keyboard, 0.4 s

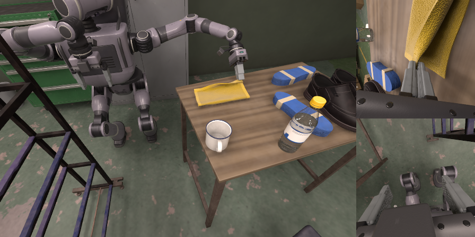R -348 366 578, 0 100 0, -99 0 -13, 94. L 279 453 712, 11 70 -70, -11 71 69, 4. Camera 1238, -4 71 70, 100 5 0

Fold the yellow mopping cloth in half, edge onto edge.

L> d1 f18 w14
